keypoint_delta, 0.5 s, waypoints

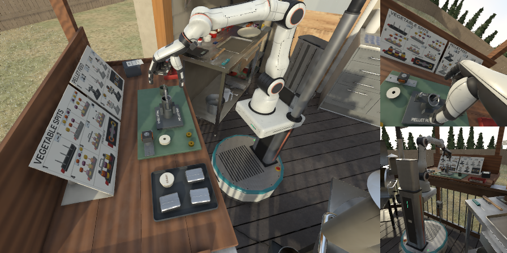R -113 459 741, -8 99 -8, -99 -7 9, 83, tips 21 -5 177, 22 136 178, 9 62 106, -14 57 94, -30 56 85. Base. Camera 1649, 0 71 70, 100 0 0

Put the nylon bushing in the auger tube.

R503478461465495478540505521t500522500i500482500m500500500r500500499l500500500 B500500500
